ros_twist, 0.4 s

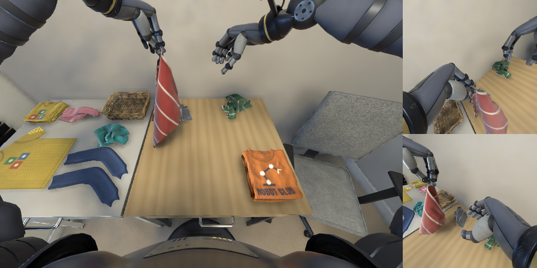R 564 -59 1200, -7 50 -86, 92 37 14, 44, tips 15 17 125, 21 77 125, 4 76 125, -13 77 122, -27 79 109. L 570 122 1239, 10 -26 -96, -94 28 -17, 0, tips 15 -41 125, 22 -50 126, 5 -46 125, -12 -47 122, -28 -49 109. Base. Head 0 52. Camera 125 0 1407, 61 0 -79, 0 -100 0

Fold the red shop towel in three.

right_twist: {linear: {x: -0.022, y: -0.059, z: -0.059}, angular: {x: 0.49, y: 0.28, z: 0.09}}
right_gripper: {position: 0.044}
right_thumb: {thumb_x: 0.000, thumb_y: 0.000, thumb_z: 0.000}
right_index: {index_x: 0.000, index_y: 0.000, index_z: 0.000}
right_middle: {middle_x: 0.000, middle_y: 0.000, middle_z: 0.000}
right_ring: {ring_x: 0.000, ring_y: 0.000, ring_z: 0.000}
right_little: {little_x: 0.000, little_y: 0.000, little_z: 0.000}
left_twist: {linear: {x: -0.009, y: -0.011, z: 0.019}, angular: {x: 0.08, y: -0.03, z: 0.10}}
left_gripper: {position: 0.000}
left_thumb: {thumb_x: 0.000, thumb_y: 0.000, thumb_z: 0.000}
left_index: {index_x: 0.000, index_y: 0.000, index_z: 0.000}
left_middle: {middle_x: 0.000, middle_y: 0.000, middle_z: 0.000}
left_ring: {ring_x: 0.000, ring_y: 0.000, ring_z: 0.000}
left_little: {little_x: 0.000, little_y: 0.000, little_z: 0.000}
cmd_vel: {linear: {x: 0.000, y: 0.000}, angular: {z: 0.000}}
head: {pan: 0.00, tilt: 0.00}
